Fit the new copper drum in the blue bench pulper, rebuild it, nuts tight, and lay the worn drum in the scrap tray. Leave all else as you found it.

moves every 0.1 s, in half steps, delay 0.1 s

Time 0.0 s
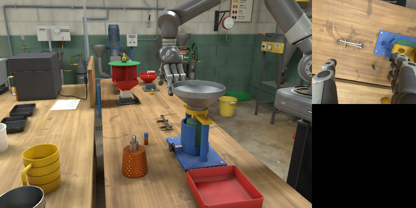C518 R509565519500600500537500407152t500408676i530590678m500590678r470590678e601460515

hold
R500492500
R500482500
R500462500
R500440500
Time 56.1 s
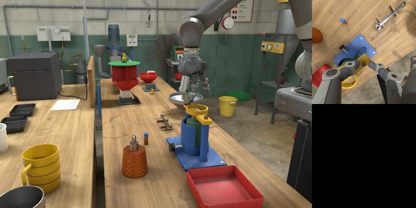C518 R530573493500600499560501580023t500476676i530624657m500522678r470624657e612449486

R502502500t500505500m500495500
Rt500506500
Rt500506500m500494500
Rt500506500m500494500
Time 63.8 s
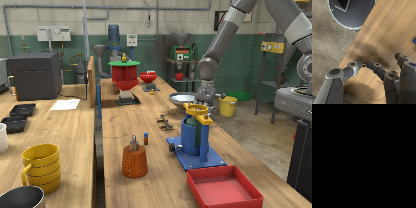C518 R558616544500600500427500432007t500484675i530595676m500515678r470595676e604462524

R500510500t500505498i500499500m500490496r500499500
Rt500504498i500501500m500492497r500501500
Rt500505498i500501500m500490496r500501500
Rt500507498m500487495
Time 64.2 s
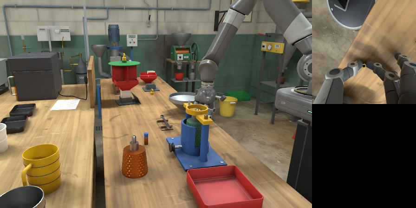C518 R558617544500600500427500432008t500484675i530595676m500515678r470595676e603462524

Rt500506498m500490496
Rt500502499m500497499
Rt500499500m500501500
Rt500497500m500502500
Rt500496500m500503500
Rt500495500m500504500
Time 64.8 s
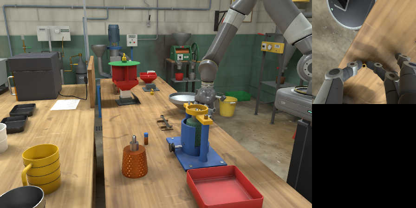C518 R558617544500600500427500432010t500483675i530595676m500517678r470596676e603462524

Rt500493500i500514492m500507500r500514492
Rt500492501i500517490m500507501r500517490
Rt500492501i500516490m500506500r500516490
Ri500516489m500505501r500516489
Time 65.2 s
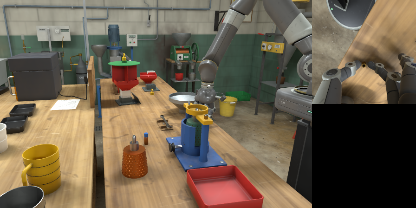C518 R558617544500600500427500432020t500478675i530606671m500521678r470606671e603462524

Rt500495501i500512491r500512491
R500496500t500500501i500509493m500498499r500509493
R500488500t500505499i500500499m500491498r500500499
R500474500t500510497i500493505m500485495r500494505
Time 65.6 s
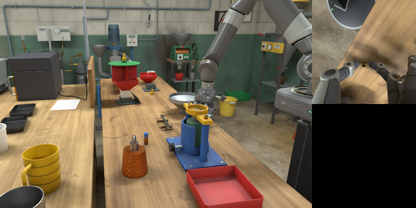C518 R558617544500600500427500432027t500473676i530622659m500523677r470623659e604461524

R500466500t500511496i500492506m500485495r500492506
R500472498t500498501i500506496m500506502r500505496
R500482498i500508494
R500492500i500507494m500511504
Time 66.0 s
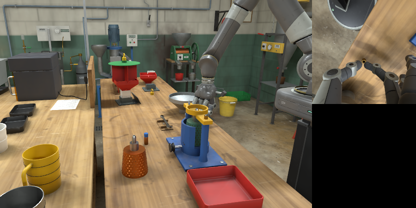C518 R558611544500600500427500432011t500480674i530621660m500515675r470620661e608458522

hold
Ri500502498
hold
R500498500t500501500i500503497m500499500
R500488500t500500501i500503497
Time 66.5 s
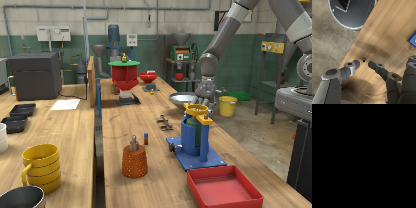C518 R558610544500600500427500432023t500476676i530622659m500522678r470624657e608458522

R500472500
R502446500i500504496
R502422500
R500404500t500500499m500501500
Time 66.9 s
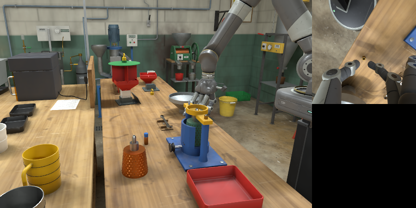C518 R558601544500600500427500432022t500476676i530622659m500521678r470624657e615453517

R500396498
R499394492498504498500
R496396482498506498500
R490414461500512498500
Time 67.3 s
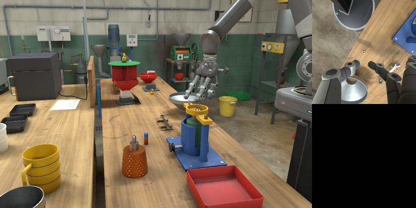C518 R558581543499600500426500433022t500476676i530622659m500522678r470624657e625447508

R485434435500520498500
R480460414500528500500
R477480400500532500500
R476490394498534498500
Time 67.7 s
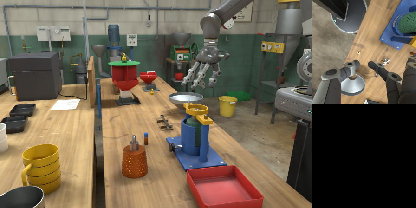C518 R555566527499600501415500447023t500476676i530622659m500522678r470624657e633443496

R478496394498534498500
R478496394498536500500
R478496392498536500500
R478496392498534500500
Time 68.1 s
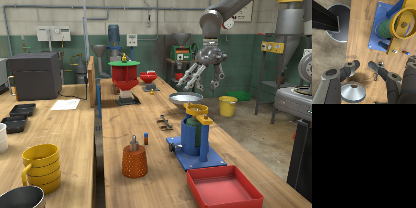C518 R550564504500600500404500471023t500476675i530622659m500522678r470624657e632443491

R476496394500534500500
R476496394500534500500
R478496392498534502500
R478496392498534502500
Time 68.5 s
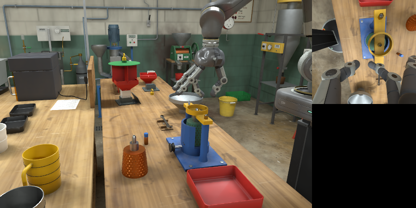C518 R545564480500600501400500497023t500476675i530622659m500522678r470624657e628444489

R478494396498534500500
R479496406498532500500e463510496
R481498420498528500500
R488498443498518500500
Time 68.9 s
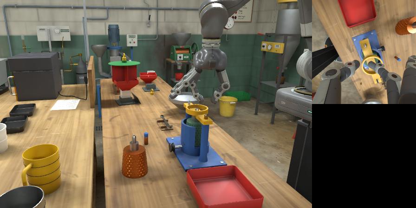C518 R540563458500600501402500522023t500476675i530622659m500522678r470624657e620446487

R494498464498510500500
R498500484
R498500498
R498500502500500502500
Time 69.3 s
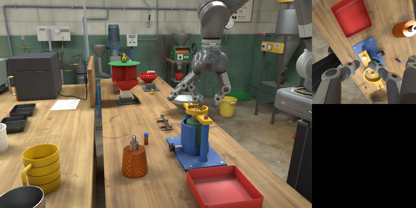C518 R539563451500600500404500529023t500476675i530622659m500522678r470624657e618446486

hold
R502500500500500500500
hold
hold
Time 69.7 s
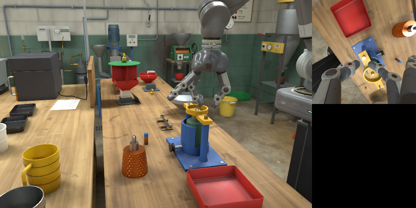C518 R539563451500600500404500529023t500476675i530622659m500522678r470624657e619446486

R500510500
R500524500
R498534500
R498538500
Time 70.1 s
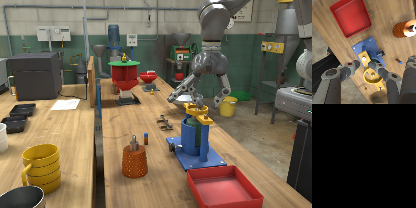C518 R539566451500600500404500529023t500476675i530622659m500522678r470624657e616447486

R502536500
R502526500
R500514500
hold
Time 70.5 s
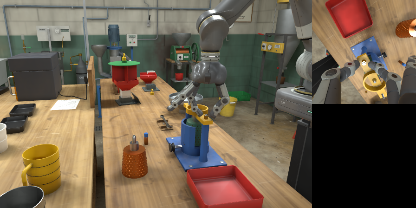C518 R539573451500600500404500529023t500476675i530622659m500522678r470624657e613448486

hold
Rt500503500i500503497m500496500
Rt500504500
Rm500496500
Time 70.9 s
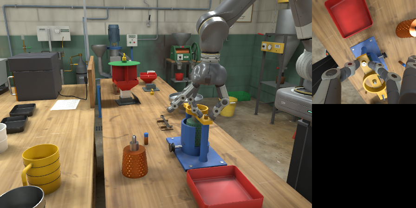C518 R539573451500600500404500529020t500477675i530622660m500520678r470624657e613448486

Rt500504500m500496500
Rt500504500m500496500
Rt500504500m500496500
Rt500504500m500495500
Rt500501499i500503497m500496498
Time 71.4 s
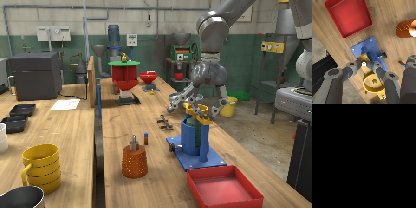C518 R539573451500600500404500529010t500482676i530621660m500515678r470624657e613448486

Rt500505498i500500499m500490496r500497503
Rt500509496i500496503m500484493r500493506
Rt500510496i500494505m500484493r500493506
Rt500511496i500494504m500484493r500492506
Ri500496503r500492506
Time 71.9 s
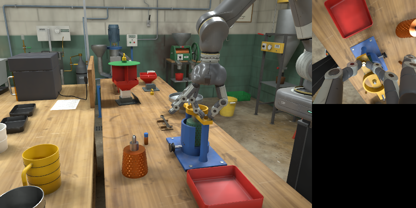C518 R539573451500600500404500529007t500483675i530613667m500514678r470618663e613448486

Ri500497502r500492506
Ri500495503r500492505
R500500500500492500500i500497502m500483493r500492505
R500500500500456500500i500496502
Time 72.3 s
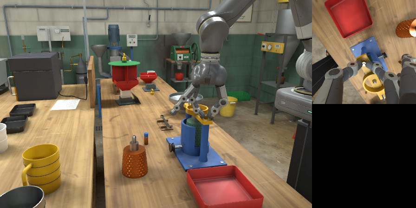C518 R539573451500600500404500529007t500483675i530609670m500514678r470610669e613448486

R500498500500418500500i500496502r500494504
R500498500500400500500
R500500500500398500500i500495502r500497502
R502500500500398500500i500495502r500500499e492506523
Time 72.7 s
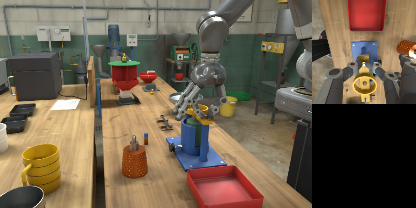C518 R539573451500600500403500477007t500483675i530604672m500514678r470602674e612449488

R502500500500398500500i500495502
R502500500500398500500i500494502r500500499
R502500500500398500500r500496502
R502500500500398500500r500494503
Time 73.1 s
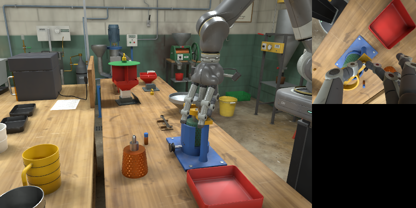C518 R539573451500600500447500415007t500483675i530597675m500514678r470601673e611450493

R502500500500398500500
R502500500500398500500e487508528
R502500500500398500500
R502500500500398500500
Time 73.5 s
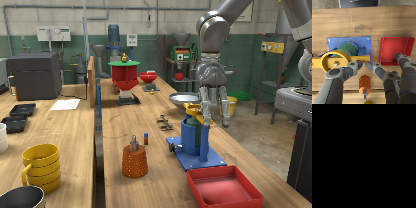C518 R539573451500600500532500405007t500483675i530594676m500514678r470596676e608452499

R502500500500398500500
R502500500500398500500
R502500502500406500500t500508497m500488495r500499500e485514532
R502498502500442500500t500503499m500496499
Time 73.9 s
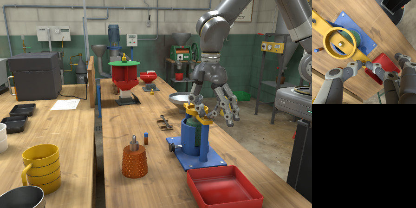C518 R539573451500600500585500447007t500483675i530594676m500513678r470596676e606453504

R502498500500480500500t500499500m500501500r500501500
R502498500t500498500m500502500r500501500
R500496500500508500500t500497500m500503500
R500496500500546500500t500497500m500504500
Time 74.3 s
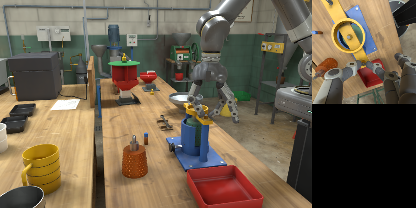C518 R539573451500600500596500471011t500480676i530594676m500515678r470596676e605454506

R500498500500584500500t500496500i500513493m500505500r500514492
R500500498500600500500i500522488m500504500r500517490
R498500498500602500500m500503500r500516490
R498500500500602500500i500513492r500515489
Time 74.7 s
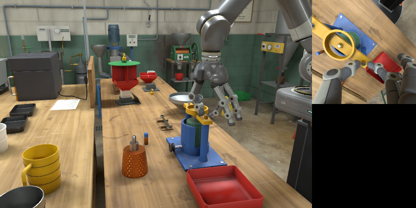C518 R539572451500600500568500427019t500477676i530605670m500520678r470606670e608452502

R498498500500602500500i500511492r500512491
R500500500500602500500r500509493e508496481
R500500500500602500500i500505495r500505496
R500500502500602500500i500502498
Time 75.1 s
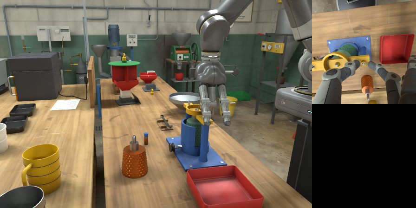C518 R539572451500600500487500401021t500476676i530623658m500521678r470623659e610450495

R500498500500602500500i500502498
R500500500500600500500i500503497
R498500500500602500500i500504496
R498500502498602500500i500504496
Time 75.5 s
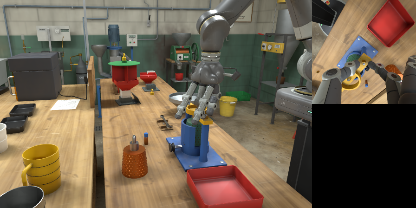C518 R539572451500600500421500439022t500476676i530622660m500521678r470624657e612449490

R500500500498602500500t500505500i500503497m500496500
R500500502500602500500m500495500e503498490
R500502502500594500500t500505500m500495500
R500502502500558500500t500505500i500504496m500495500
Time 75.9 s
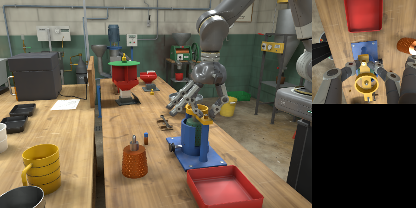C518 R539572451500600500401500513014t500480676i530620661m500518678r470624657e613448487

R502502498t500505500m500495500
R500502498500502500500t500500499m500495500
R500504500500492500500t500503499i500504496m500495498
R500502500500456500500t500507497i500501499m500489495r500495504
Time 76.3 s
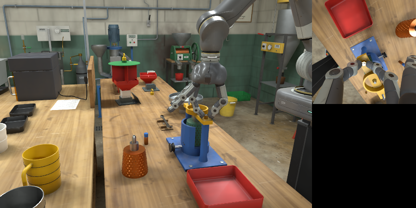C518 R539573451500600500404500529010t500482676i530620661m500515679r470624657e613448487

R500502498500416500500t500512495i500497502m500484492r500493506
R500502498500400500500i500494505m500483492r500493506
R500500500500398500500t500511496i500494504r500492506
R502500500500398500500t500511496i500496503m500483493r500492506e492504521
